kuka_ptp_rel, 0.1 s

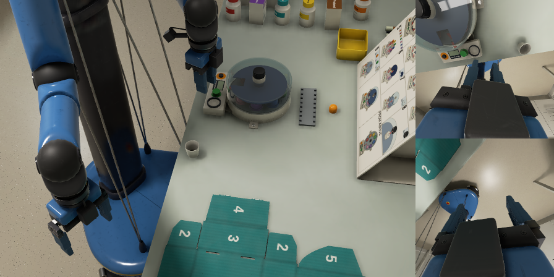R joints 34 8 102 0 -110 -34, 411 -442 144, 0 0 -100, 0 -100 0, 94. L joints -37 -11 120 0 -110 45, 305 48 132, 0 0 -100, 14 -99 0, 31. Torso joints 833. Base. Camera 1046 -717 1113, -47 48 -75, 75 66 -5

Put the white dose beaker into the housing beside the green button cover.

L: PTP_REL {A1 -1.97, A2 3.08, A3 -3.16, A4 -0.25, A5 0.11, A6 2.08}
L: GRIP(54.2)
